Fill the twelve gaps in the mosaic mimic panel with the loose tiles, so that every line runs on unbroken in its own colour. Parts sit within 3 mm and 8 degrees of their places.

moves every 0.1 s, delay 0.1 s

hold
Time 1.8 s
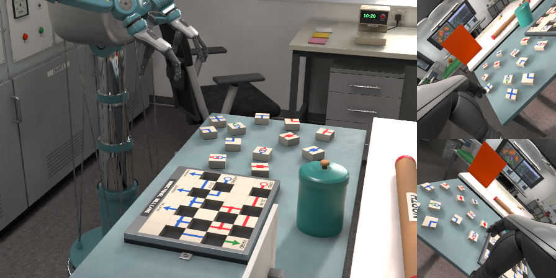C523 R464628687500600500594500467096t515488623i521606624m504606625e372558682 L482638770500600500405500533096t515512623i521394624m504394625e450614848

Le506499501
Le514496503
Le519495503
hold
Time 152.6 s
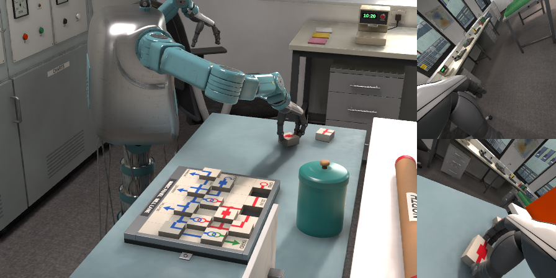C523 R569687710499600500585501552046t515515625i521576626m504576626e512620636 L498650872500600500412500452096t515512623i521394624m504394625e423648877

R497469490500498499500t502533491
R493467479500496500500t502534490i499477494m500487497
R488476465500493500500i499476494
R485488454500490500500
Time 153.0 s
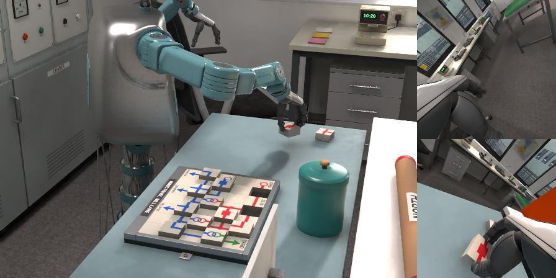C523 R567675704500600500583500556044t515517624i521576625m504577625e503616630 L498650872500600500412500452096t515512623i521394624m504394625e423648877

R483496448500489500500t503534490
R482500447500489500500
R482501447500489500500
R483500447500489500500
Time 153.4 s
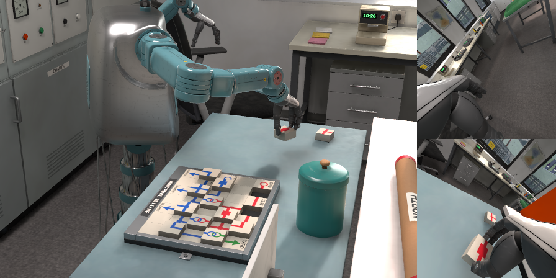C523 R560673682500600500574500568044t515517624i521576625m504577625e485615621 L498650872500600500412500452096t515512623i521394624m504394625e423648877

R483500447499488500500
R482500448499488501500
R482500448500488501500e476502496
R482500448500489500500e480504497
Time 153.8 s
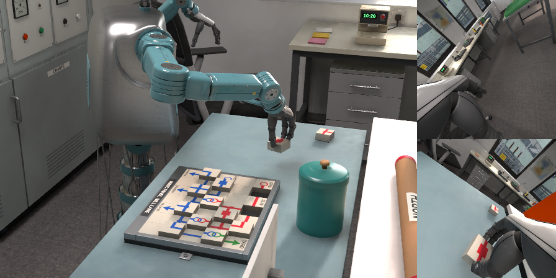C523 R553673660500600500562500579044t515517624i521576625m504577625e472614618 L498650872500600500412500452096t515512623i521394624m504394625e423648877

R483501448500489500500e484504498
R483500447499488500500
R482501447499488500500
R482501448499489500500
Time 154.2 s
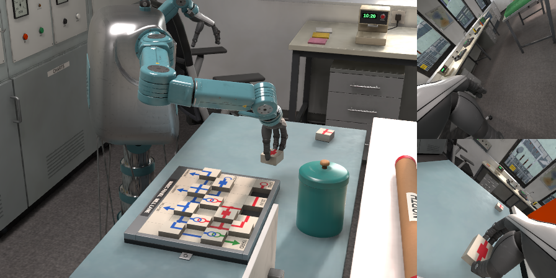C523 R545673638500600501548499588044t515517624i521576625m504577625e467615617 L498650872500600500412500452096t515512623i521394624m504394625e423648877

R483501448499489500500
R484501449499489500500
R486505457499491501500
R490507468499493501500
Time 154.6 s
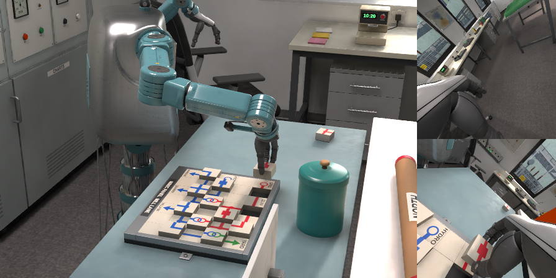C523 R538674617501600501534499594044t515517624i521576625m504577625e470615618 L498650872500600500412500452096t515512623i521394624m504394625e423648877

R494506483
R498503494499498500500
hold
hold
